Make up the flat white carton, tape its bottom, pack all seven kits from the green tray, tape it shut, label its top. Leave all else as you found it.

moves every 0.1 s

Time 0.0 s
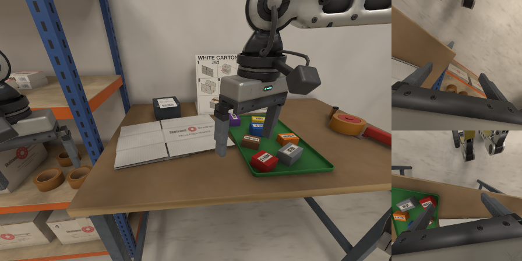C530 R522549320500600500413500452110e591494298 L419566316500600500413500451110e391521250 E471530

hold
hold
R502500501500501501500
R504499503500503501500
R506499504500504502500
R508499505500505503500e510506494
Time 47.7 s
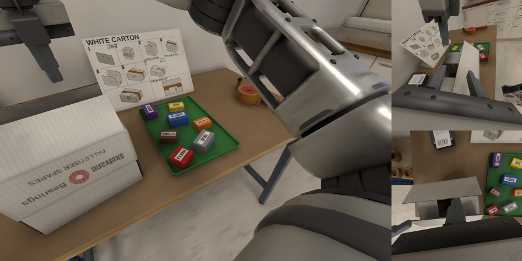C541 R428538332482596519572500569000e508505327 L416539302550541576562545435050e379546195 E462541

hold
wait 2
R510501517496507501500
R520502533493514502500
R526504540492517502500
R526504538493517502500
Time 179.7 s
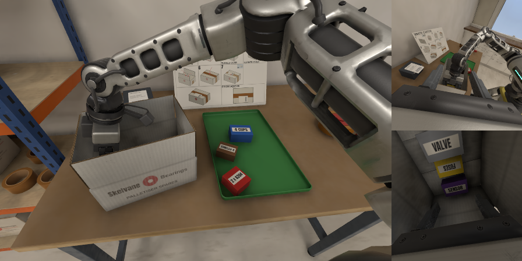C541 R441585320471595489537500407083e525510318 L417512311585531543545501411063e371538230 E480541

R500454500
R500453500
R501456500500499500500
R503471499501492498500
R505487499502485496500
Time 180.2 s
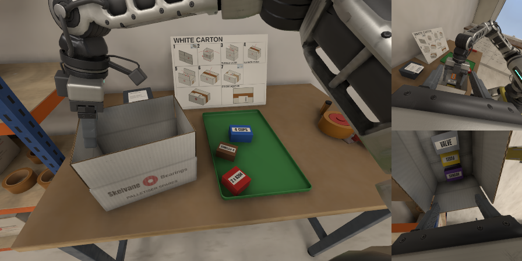C541 R442562320473595488541500409083e527500315 L417512311585531543545501411063e371538230 E480541

R507492498502482496500
R512490498501482496500
R516487498501482496500
R518486498501482496496
R521484498501482497500
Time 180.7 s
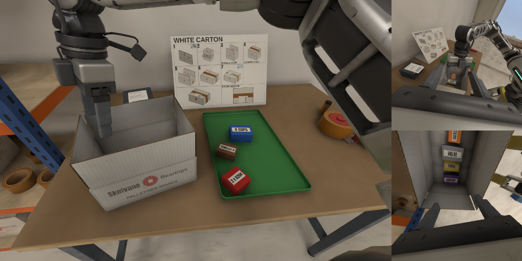C541 R449556319485597483569498428079e528500315 L417512311585531543545501411063e371538230 E480541

R523483498501482497500
R526483498500481497500
R527483498499481497496
R528483499499482497500
R529483499500482497500
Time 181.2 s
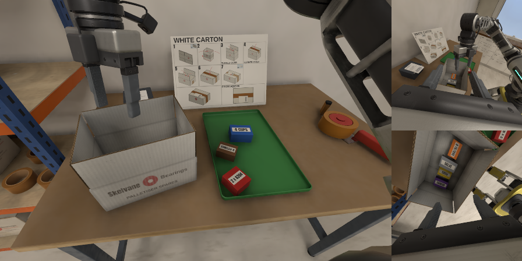C541 R463547318496598480590495456075e536497315 L417512311585531543545501411063e371538230 E480541

R531485499499481497500
R532486500499481498495
R532489501499482498500
R532491502498482498500
R532493503498482499500e521499501
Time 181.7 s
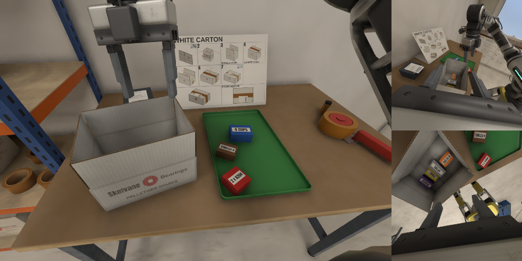C541 R478540318506598479599491486070e546496316 L417512311585531543545501411063e371538230 E480541

R532496504498482499496
R532499504498481499500
R532502506498481499497e522502499
R531506507498482500500e522496495
R529509508498482500500e522498496
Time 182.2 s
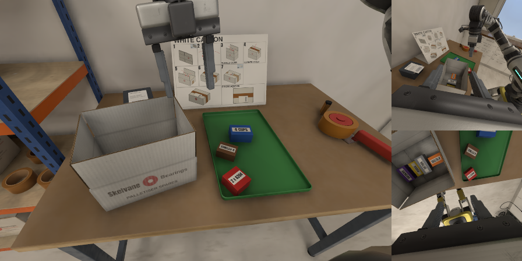C541 R496539320514597479597490521063e559496315 L417512311585531543545500411063e371538230 E480541

R527514509498482500500e520506500
R526518511498482501496e520509501
R525523512498481501500e519511501
R524526513498481501500
R521531514498482501500
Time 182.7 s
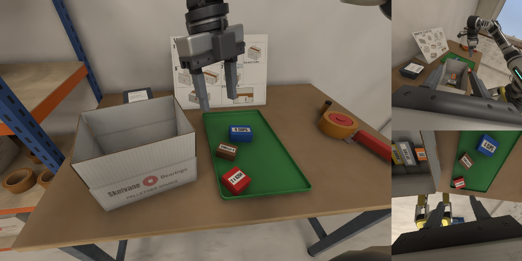C541 R512551327520596482582494557059e569501316 L417512311585531543545501411063e371538230 E480541

R519534516499482501500
R517537517499481501500
R516540517499481502500
R514543517499482502500
R512545518499482502500
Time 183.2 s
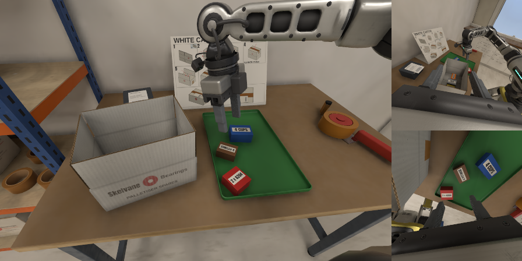C541 R521572336523596487558497582059e576513318 L417512311585531543545501411063e371538230 E480541

R509544518498482501500e502516504
R507540516499484501500
R504526510500490501500
R502512504500495500500
hold
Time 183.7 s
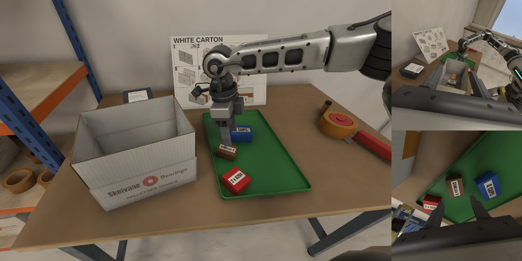C541 R524589342524597490537500593059e576520320 L417512311585531543545501411063e371538230 E480541

R500500500
hold
hold
R500523500500503501500
R501544500500504501500
R502544500500503500500
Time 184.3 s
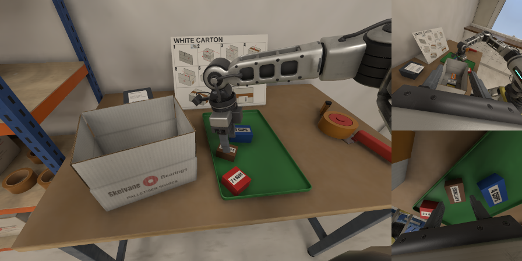C541 R525598342523597490540500592059e576525321 L417512311585531543545501411063e371538230 E480541

R500531500
R499516500
R500505500
hold
R500500500500500500488
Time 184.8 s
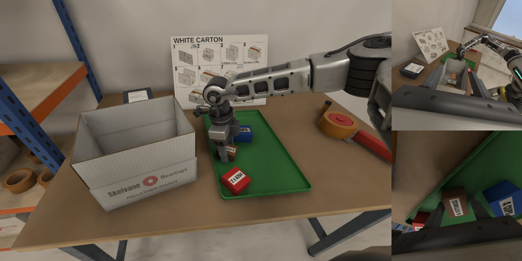C541 R525607342523597490541500591059e574528322 L417512311585531543545501411063e371538230 E480541

R500500500
hold
hold
R500500500500500500488
hold
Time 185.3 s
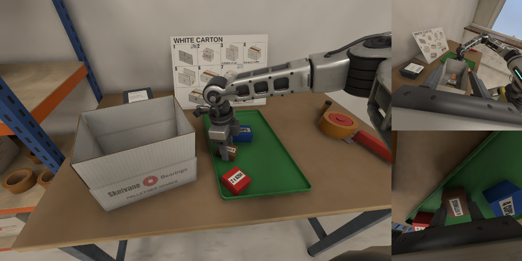C541 R525607342523597490541500591044e574528322 L417512311585531543545501411063e371538230 E480541

hold
R500499500
R500495500
R500479500
R500461500
R500451500
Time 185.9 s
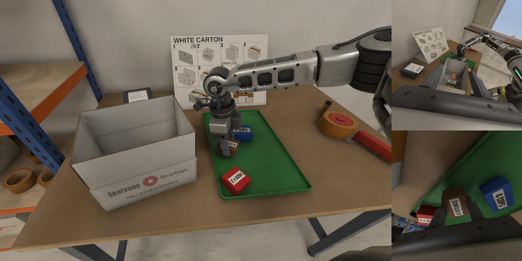C541 R525598342523597490541500591045e576525321 L417512311585531543545501411063e371538230 E480541

R500454500e503479495
R500472500e500485497
R500490500
hold
R500500500
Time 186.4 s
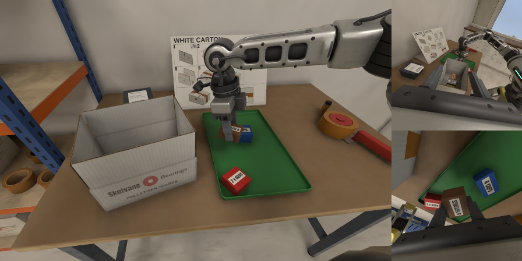C541 R525585342523597490541500591045e577519319 L417512311585531543545501411063e371538230 E480541

R499497500500499500500
R495479499499493501500
R489459499499487502500
R482451497499485502500
R475453496499484501500
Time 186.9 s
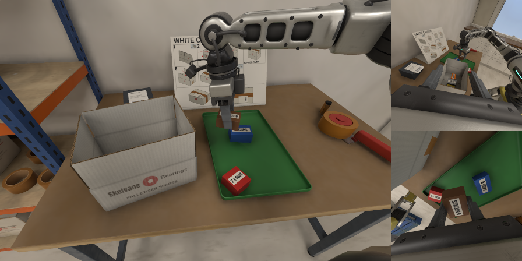C541 R520571342523597492526502597045e575513319 L417512311585531543545501411063e371538230 E480541

R468457495499483501500
R463462494500483501500e467474499
R457470494500483501500e462472496
R453478493501483501500e457481498
R451493493501482500500e456493500
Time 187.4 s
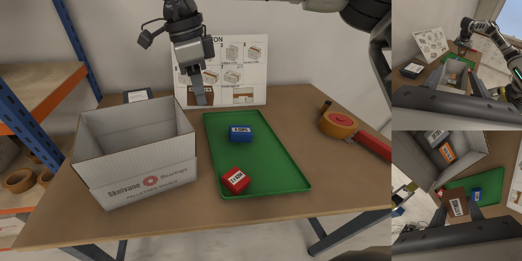C541 R499552339523597499493502600045e556502319 L417512311585531543545501411063e371538230 E480541

R453507493502482499500
R462523495502482499500
R474535498502483499500
R488544500501489499500
R496546500
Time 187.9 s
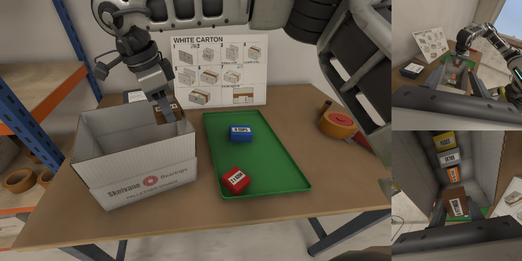C541 R482566336524597509464500593045e539507321 L417512311585531543545501411063e371538230 E480541

R500547500
R500547499
R500546500
R500542500
R500533500
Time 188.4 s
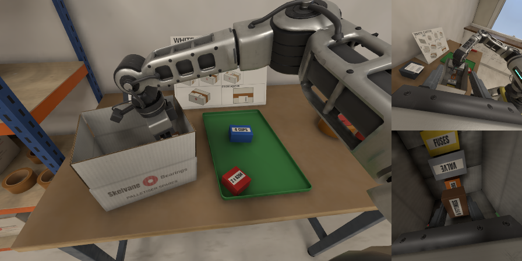C541 R482591336524597509464500593045e538519324 L417512311585531543545501411063e371538230 E480541

R500524500501500501510
R500512500501500501503
R500504499500500500510
hold
R500500500
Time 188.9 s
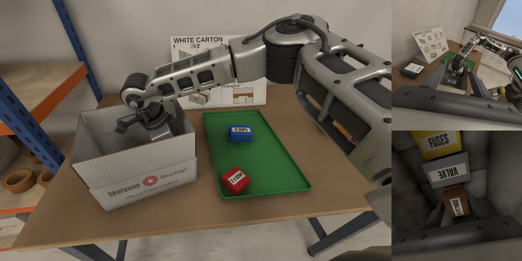C541 R481598336524597509464500593059e537523325 L417512311585531543545501411063e371538230 E480541

hold
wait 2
R500498500
R500494500
R500479500
R500463500
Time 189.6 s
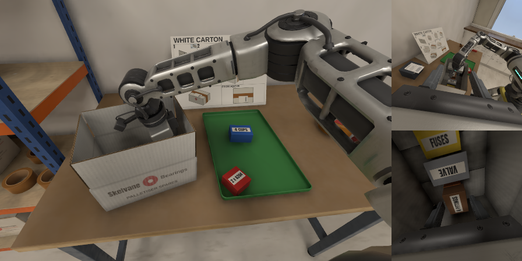C541 R481594336524597510464500593059e538521324 L417512311585531543545500411063e371538230 E480541

R500454500
R501452500
R501451500
R500453500500502500500
R501465500500508501500
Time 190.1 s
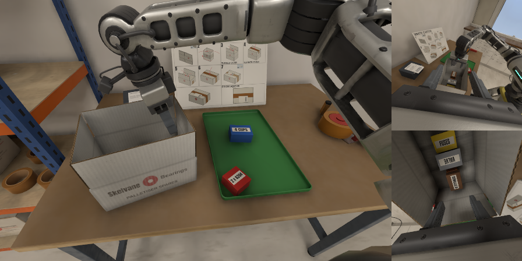C541 R482568336523597509465499594059e540509322 L417512311585531543545501411063e371538230 E480541

R502478500500514502503
R505485501500518503500
R507486502500519503503
R510487503499519503500
R512488504500518503503
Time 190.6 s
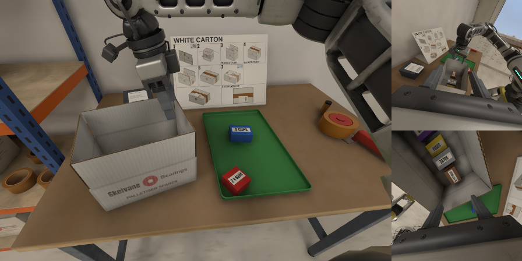C541 R485558337520598502496499600065e544505321 L417512311585531543545501411063e371538230 E480541

R514489505500518502500
R515491505500519502504
R517494507500519502500
R519496508500518501504
R520498508500518501500e518497498
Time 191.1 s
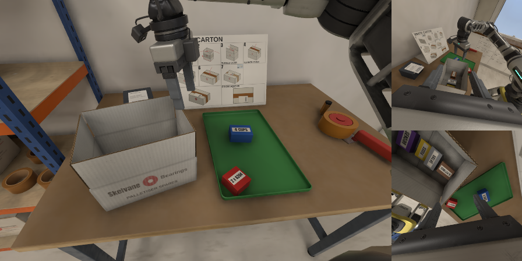C541 R493554340516599496531499595076e553504320 L417512311585531543545501411063e371538230 E480541

R520501508500519501504
R522504509500519501500
R523506510500518501503
R523508511500518501500
R523511511500518500504
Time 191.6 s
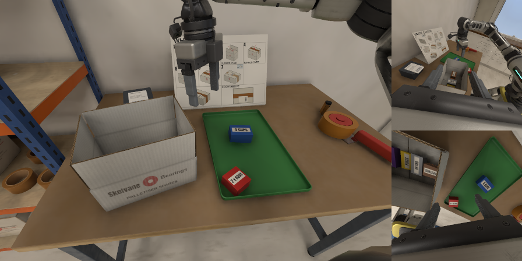C541 R505556345511599491562500579083e564506319 L417512311585531543545501411063e371538230 E480541

R524514511501518500500
R524516511501519500503
R524518512501519501500
R524520513501518501500
R523522513501518500500
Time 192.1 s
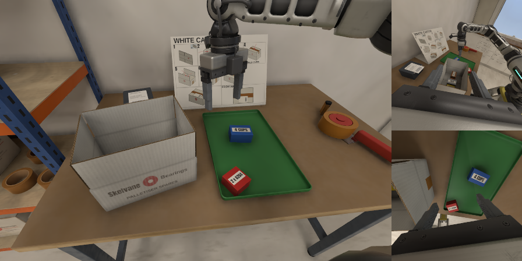C541 R519565352507599489585500552090e575511318 L417512311585531543545501411063e371538230 E480541

R523524512501519500500
R523525512501519500500e515509496
R523525513501518500500e513508496
R522526513501518501500
R521526512501518501500
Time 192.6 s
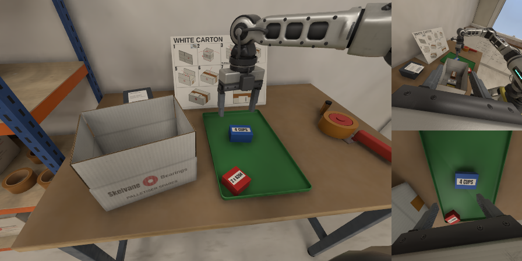C541 R530578358503599489597500523090e583516316 L417512311585531543545501411063e371538230 E480541

R520526511501517500500
R518523510500515500500
R511515507500510500500
R505507503500505500500
hold
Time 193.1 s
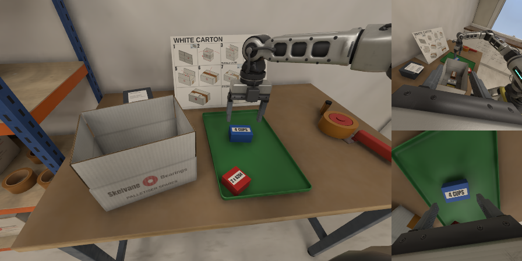C541 R539589363499599489600500497090e586521316 L417512311585531543545501411063e371538230 E480541

hold
hold
R500522500501500500500
R500544501501501500500
R500545501
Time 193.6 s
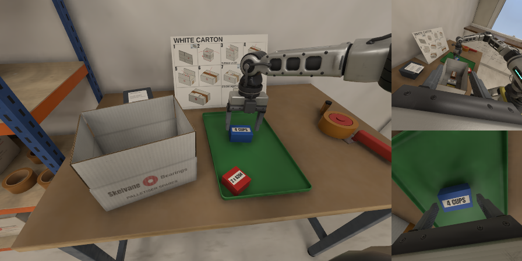C541 R539601363500599490600500496090e585525317 L417512311585531543545501411063e371538230 E480541

R499531500
R500516500
hold
R500500500
R500499499500500500488
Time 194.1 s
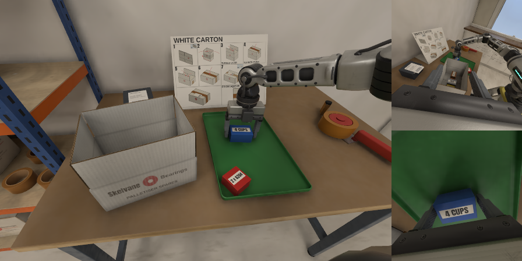C541 R539607363499599490600500496090e584528318 L417512311585531543545501411063e371538230 E480541

R500500500
hold
hold
R500499500500500500488
hold
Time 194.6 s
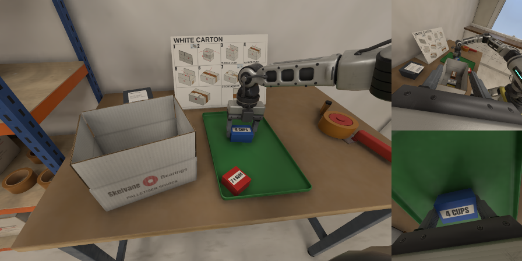C541 R539607363499599490600500496074e584528318 L417512311585531543545501411063e371538230 E480541

hold
hold
R500495500
R500479500e503489497
R499461500e504481495
R500452499
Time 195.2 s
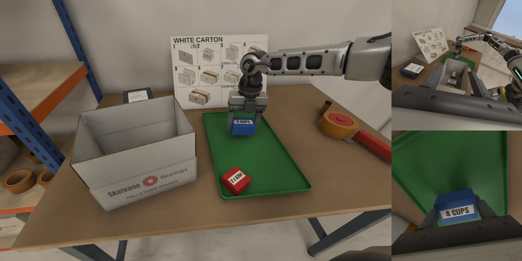C541 R539595363499600490600500496075e585524317 L417512311585531543545501411063e371538230 E480541

R500454499
R500472500
R500491500
hold
R500500500
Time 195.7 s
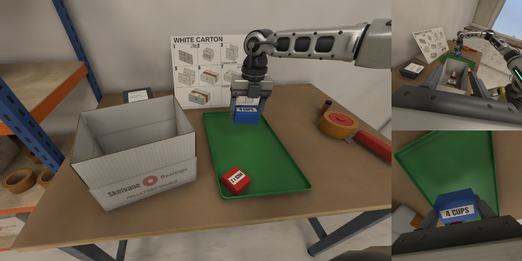C541 R539586363499599490600500496075e586520315 L417512311585531543545501411063e371538230 E480541

R499498500500499500500
R497490499501493500500
R493481498501486500500
R489477496501483500500
R485477494500482501500
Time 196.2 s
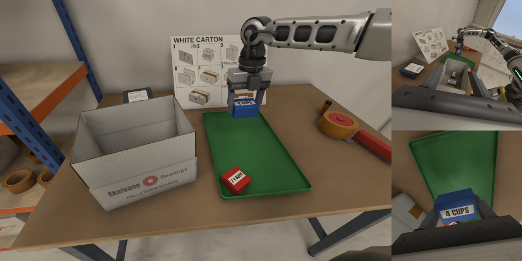C541 R535578362501600491599500516075e585517315 L417512311585531543545501411063e371538230 E480541

R481477492500481501500
R478477492500481500500
R475477490501481500500
R473477489500481500500
R471478488500481500500e481485503
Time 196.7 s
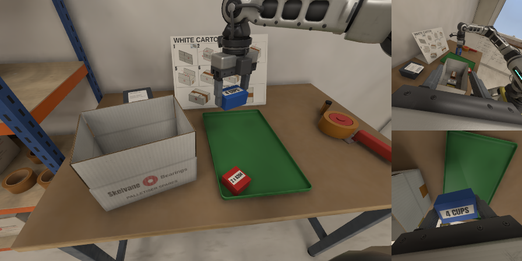C541 R522565356504600492586501550075e578512317 L417512311585531543545501411063e371538230 E480541

R469480487500482500500
R467481485500482500500
R466482485500481501500
R466484485500481501500
R466487484500481500500
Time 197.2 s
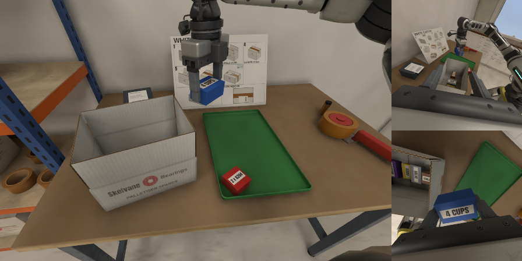C541 R504556348506600495563501577075e566506319 L417512311585531543545501411063e371538230 E480541

R465489484501481500500
R466491484500482500500
R467494484500482500500
R468497484500481500500
R469499485500481500500
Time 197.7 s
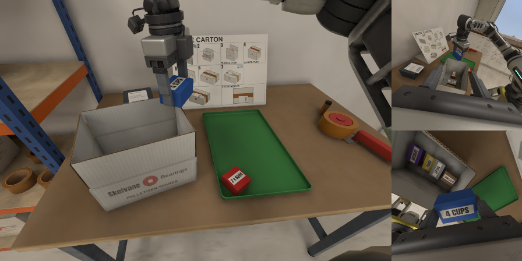C541 R486552340508600497532500595075e551503320 L417512311585531543545501411063e371538230 E480541

R471501485500481500500
R473503486500481500500e477498498
R475506487501482500500
R478508488501482500500
R481510490500481500500
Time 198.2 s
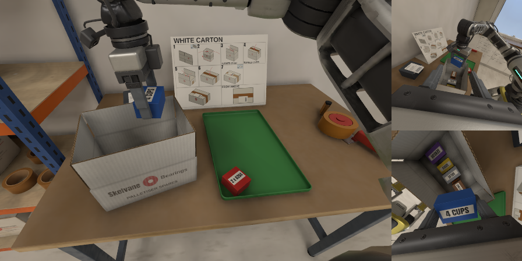C541 R472556333509600501497499600075e539504319 L417512311585531543545501411063e371538230 E480541

R485512492500481500500
R488513493500482499500
R492515495500482499500
R494518497500482499500
R498528499500489499500
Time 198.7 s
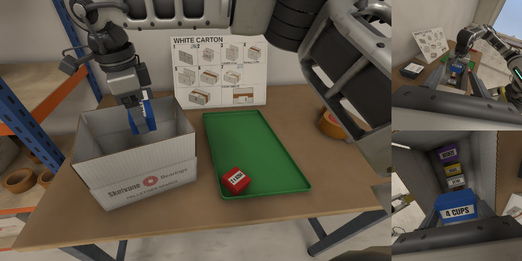C541 R467565330509599504464500593075e533508320 L417512311585531543545501411063e371538230 E480541

R500539500
R500545501
R500545500
R500542500
R500539500
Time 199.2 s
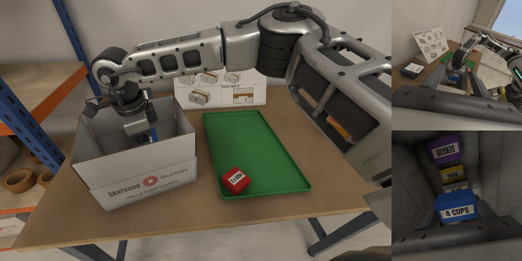C541 R467588330510599504464500593075e532519323 L417512311585531543545501411063e371538230 E480541

R500531500e496511501
R500523500501500500510e496507500
R500511500501500500503
R500504500500500500504
hold
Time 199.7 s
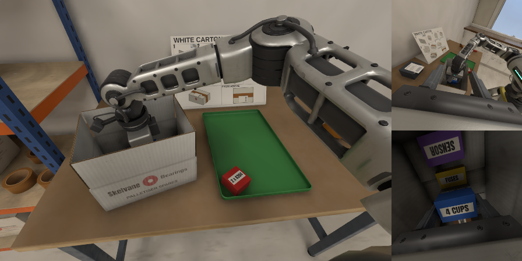C541 R467596330510599505463499593089e531523323 L417512311585531543545501411063e371538230 E480541

hold
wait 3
R500498500
R500495500
R500481500
R500466500
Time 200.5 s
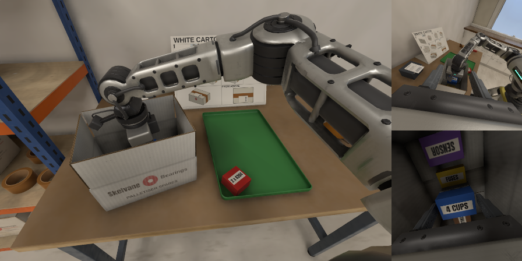C541 R467593330510599505464499593089e531522323 L417512311585531543545500411063e371538230 E480541

R500457499
R500454499
R500453500
R503453499499499500497
R514457495498499501500
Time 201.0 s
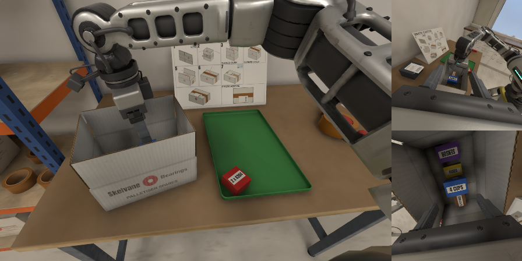C541 R467568330510599504463500593088e534510321 L417512311585531543545501411063e372538230 E480541

R527463490496498503495
R538472486494496505500
R544480484492495506497
R547488484491495506500e557502498
R548494484492494507496
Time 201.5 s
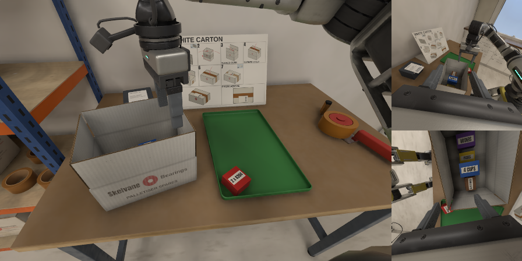C541 R487554323500600493456506590080e559506321 L417512311585531543545501411063e371538230 E480541

R548501484492494508500
R548508485492494510496
R545516487492493512500
R542523488492493514500
R535529491493493514500
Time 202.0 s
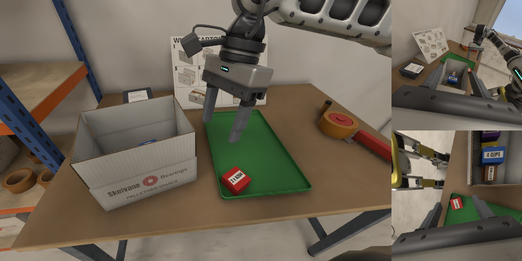C541 R512559315481596479444507583072e592520312 L417512311585531543545501411063e371538230 E480541

R528533494494493515500
R521538497494493514500
R517541500495494513497
R513543502497497508497
R510542504e507509492
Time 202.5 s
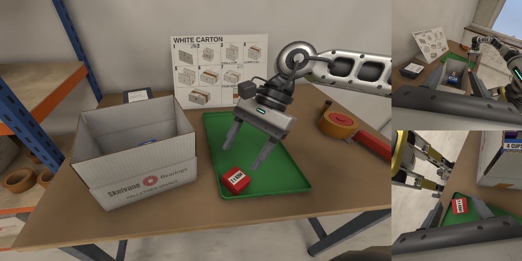C541 R523580313462586468435500576069e608533298 L417512311585531543545501411063e371538230 E480541

R505529503e502504499
R502513502
R501503501
hold
R500500500
hold
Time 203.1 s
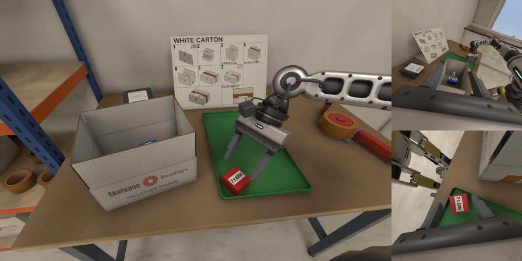C541 R525588314462587468435500576069e609535297 L417512311585531543545501411063e371538230 E480541

R500503500
R499520500500504500500
R498536499500507500500
R499536499500505500500
R500526500
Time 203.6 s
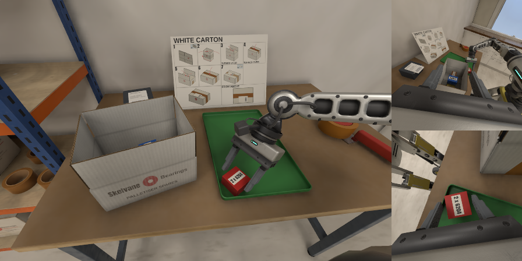C541 R524601314460587470440500580069e609537297 L417512311585531543545501411063e371538230 E480541

R500514500
hold
hold
R500500501500500500489
hold
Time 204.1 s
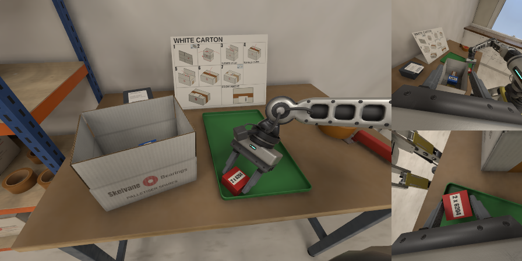C541 R524604314460587470440500580058e608538298 L417512311585531543545501411063e371538230 E480541

R500500500
hold
R500499500500500500488
hold
hold
R500499500
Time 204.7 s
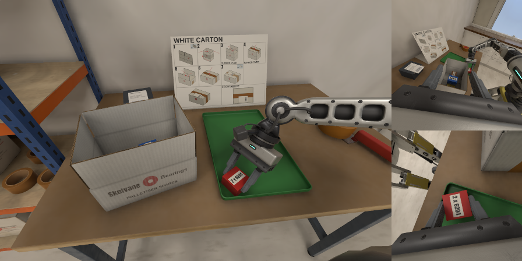C541 R524604314460587470440500580054e608538298 L417512311585531543545501411063e371538230 E480541

R500495500
R500478500
R500461500
R500452500
R501454500e502487497 Le500501500
